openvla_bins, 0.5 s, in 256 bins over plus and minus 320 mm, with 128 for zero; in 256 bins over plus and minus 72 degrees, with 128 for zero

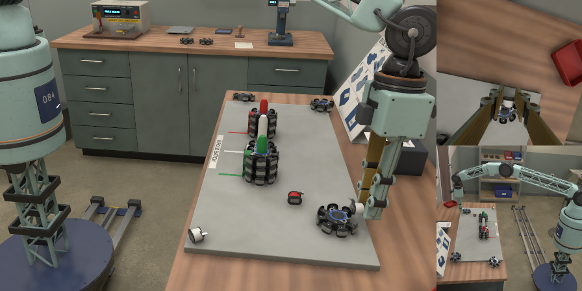R 309 117 777, -6 92 38, -2 37 -93, 30. Base. Camera 1384, 1 -89 -46

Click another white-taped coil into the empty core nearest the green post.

128 130 129 123 127 128 0 128 128 128
